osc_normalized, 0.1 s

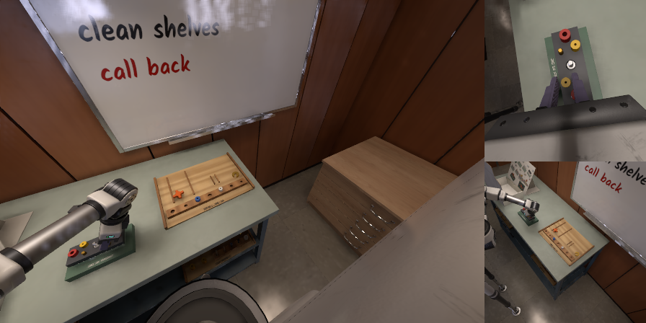R 649 258 80, 0 57 -82, 100 -1 -1, 26. Base. Camera 243 -40 636, 65 -35 -68, -48 -88 0

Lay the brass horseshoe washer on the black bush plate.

[0.003, -0.017, 0.037, -0.007, 0.003, -0.021, 0.15, 0.000, 0.000, 0.000]
